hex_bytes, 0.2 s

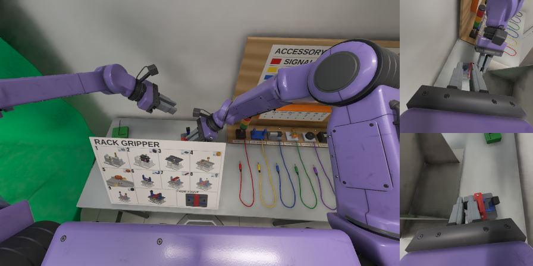R -40 581 335, -70 71 -12, -18 0 98, 12. L -103 452 401, 70 71 12, 18 -1 -98, 20. Base. Head 1 58. Camera 1538, 0 84 54, 100 0 0

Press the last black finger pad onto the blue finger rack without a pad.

8088087F6800800800FFF800800800800800800C90800800800800800
